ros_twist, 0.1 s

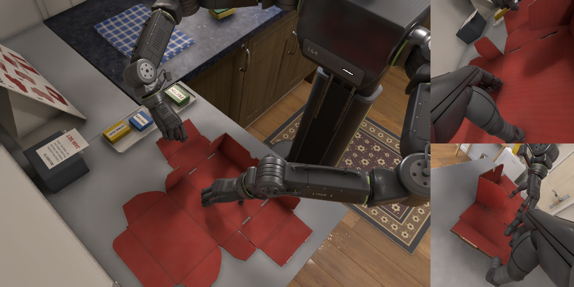R 536 -204 39, 1 12 -99, 6 99 12, 25, tips 14 13 90, 13 65 91, 5 37 63, -8 34 55, -18 33 50. L 569 22 14, 1 -1 -100, -54 84 -2, 77, tips 13 5 103, 17 -85 105, 3 -85 105, -10 -86 102, -24 -85 87. Base. Camera 886 275 841, -42 -39 -82, -70 71 2

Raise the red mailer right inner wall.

right_twist: {linear: {x: 0.000, y: 0.000, z: 0.000}, angular: {x: 0.00, y: 0.00, z: 0.00}}
right_gripper: {position: 0.021}
right_thumb: {thumb_x: 0.000, thumb_y: 0.000, thumb_z: 0.000}
right_index: {index_x: 0.000, index_y: 0.000, index_z: 0.000}
right_middle: {middle_x: 0.000, middle_y: 0.000, middle_z: 0.000}
right_ring: {ring_x: 0.000, ring_y: 0.000, ring_z: 0.000}
right_little: {little_x: 0.000, little_y: 0.000, little_z: 0.000}
left_twist: {linear: {x: 0.000, y: 0.000, z: 0.000}, angular: {x: 0.00, y: 0.00, z: 0.00}}
left_gripper: {position: 0.076}
left_thumb: {thumb_x: 0.000, thumb_y: 0.000, thumb_z: 0.000}
left_index: {index_x: 0.000, index_y: 0.000, index_z: 0.000}
left_middle: {middle_x: 0.000, middle_y: 0.000, middle_z: 0.000}
left_ring: {ring_x: 0.000, ring_y: 0.000, ring_z: 0.000}
left_little: {little_x: 0.000, little_y: 0.000, little_z: 0.000}
cmd_vel: {linear: {x: 0.000, y: 0.000}, angular: {z: 0.00}}
